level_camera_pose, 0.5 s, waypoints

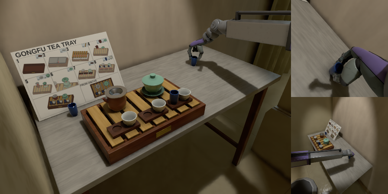R 276 526 1133, 0 100 0, -75 0 66, 29, tips 15 24 121, 24 68 123, 6 67 122, -8 30 74, -17 31 66. Base. Camera 575, -2 58 82, 100 3 0
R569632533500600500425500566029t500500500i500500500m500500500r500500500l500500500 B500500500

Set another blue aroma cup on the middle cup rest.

R569620533500600500425500566014t501512497i499493499m500494499r500498493l501499494
